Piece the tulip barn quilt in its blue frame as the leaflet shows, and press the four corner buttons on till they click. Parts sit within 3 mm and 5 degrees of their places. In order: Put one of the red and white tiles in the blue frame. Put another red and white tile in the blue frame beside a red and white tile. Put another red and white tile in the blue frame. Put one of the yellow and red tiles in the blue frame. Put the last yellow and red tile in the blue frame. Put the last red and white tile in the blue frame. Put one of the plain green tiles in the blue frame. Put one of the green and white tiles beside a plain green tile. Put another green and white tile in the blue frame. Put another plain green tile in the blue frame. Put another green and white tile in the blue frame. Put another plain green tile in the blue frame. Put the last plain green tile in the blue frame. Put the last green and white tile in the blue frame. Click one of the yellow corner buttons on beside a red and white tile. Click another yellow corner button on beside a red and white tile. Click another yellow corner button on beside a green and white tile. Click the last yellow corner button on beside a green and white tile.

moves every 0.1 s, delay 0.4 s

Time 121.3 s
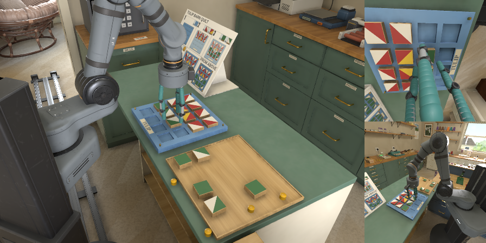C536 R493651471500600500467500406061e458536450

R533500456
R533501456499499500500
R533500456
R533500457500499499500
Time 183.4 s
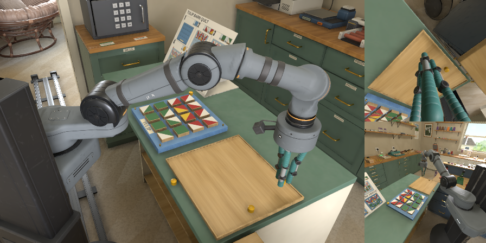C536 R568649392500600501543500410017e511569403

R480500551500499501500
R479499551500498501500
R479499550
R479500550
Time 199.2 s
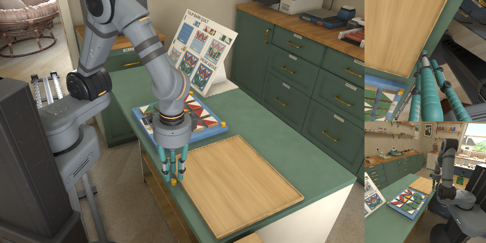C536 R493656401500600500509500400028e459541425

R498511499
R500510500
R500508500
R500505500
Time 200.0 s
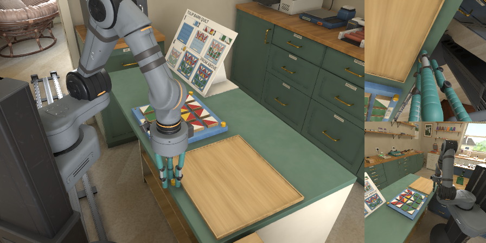C536 R491662400500600500509500400028e461543422

hold
hold
hold
hold
hold
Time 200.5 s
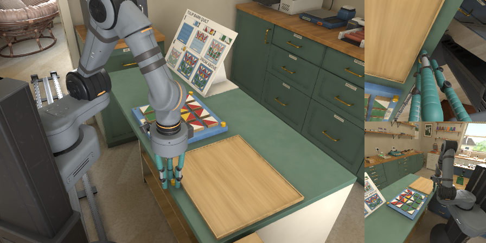C536 R491663400500600500509500400028e461543422

hold
R497499498
R495499497
R496500497
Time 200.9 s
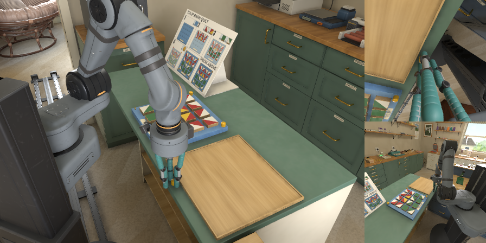C536 R491663400500600500509500400022e461543422

R499501499500500500510
R500501500500500500505
R500500500
hold
hold
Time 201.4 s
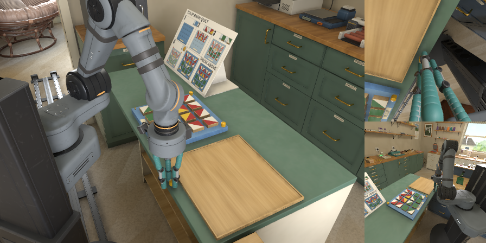C536 R489662399500600500509500400022e460543421

R504500502
R506500505
R505500504
R503500502
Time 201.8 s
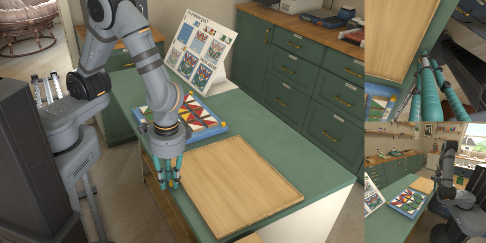C536 R489663399500600500509500400027e460543421

hold
hold
hold
R500500500500500500483
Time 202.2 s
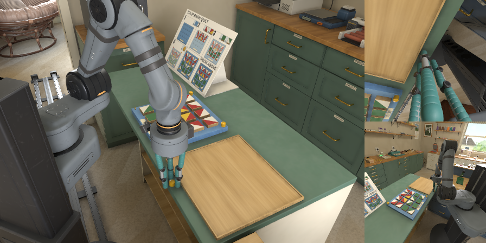C536 R491663401500600500509500400027e461543422

hold
R501500500
hold
hold
hold
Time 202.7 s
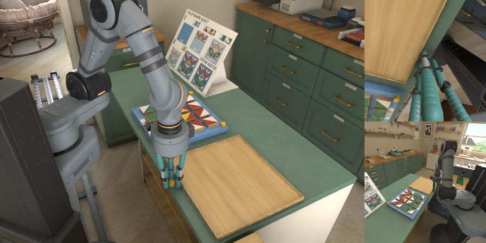C536 R492663401500600500509500400026e461543422

R500499500500500500492
R500491500
R500483500
R499480500
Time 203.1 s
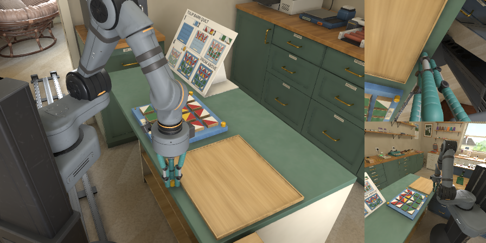C536 R492663401500600500509500400017e462543422

R499480501
R498481506500501501500
R495483514500503501500
R489487528500505500500
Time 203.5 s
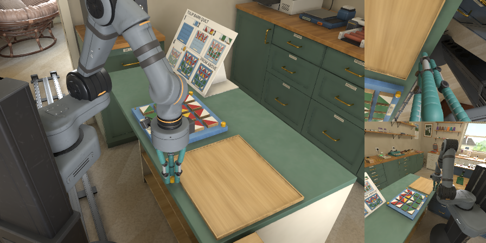C536 R492658401501600500509500400017e459541424

R483490540501507500500
R480494547501509500500
R479497551501510501500
R478499552500510501500
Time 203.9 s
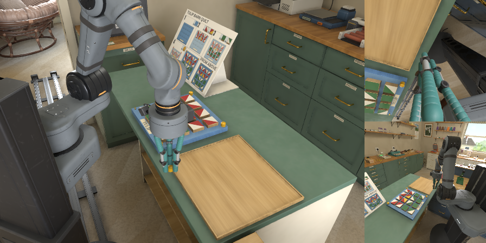C536 R490650405500600499506499400017e454538429

R478500552500510500500
R478500553501510500500
R478500552502510500500
R478500552502510501500
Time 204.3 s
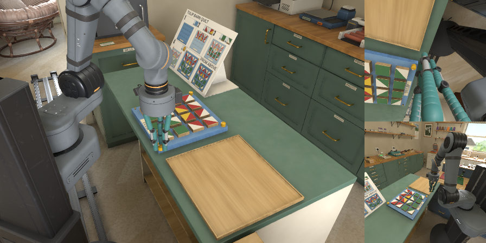C536 R482647423500600500494500400017e442535440

R478500553501510501500
R478500553501510500500
R479500553501510500500
R479501552502510500500
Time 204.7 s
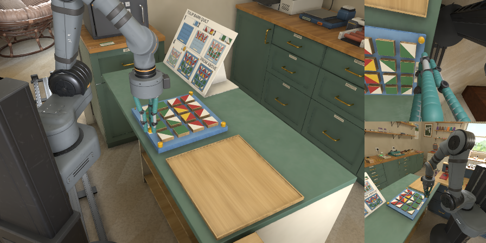C536 R472647449501600499477499403017e429534449

R479501552502510500500
R480502549502510500500
R481504544501508500500
R487505532501506500500
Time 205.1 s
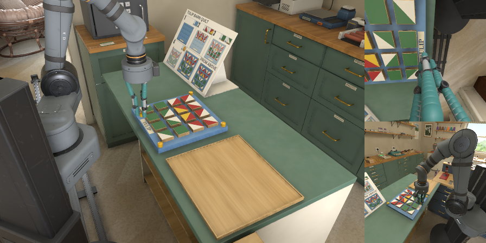C536 R462647472500600498463499407017e422534455

R493506520501504500500
R498505509
R500503502
hold
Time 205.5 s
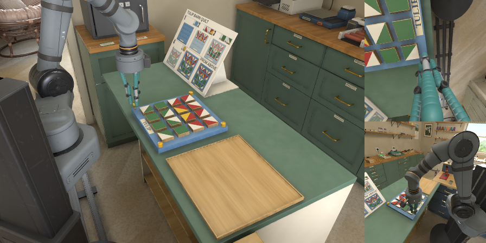C536 R453649492500600499451499413017e419536463

R500501500
hold
hold
hold
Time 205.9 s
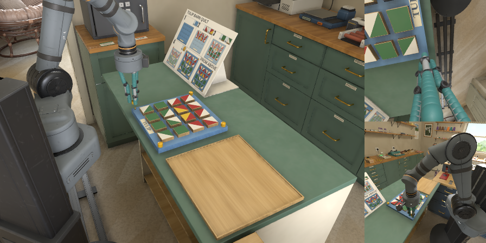C536 R452650495500600500449500414017e419537467

hold
R502505499
R503510499
R502510499
R500508499
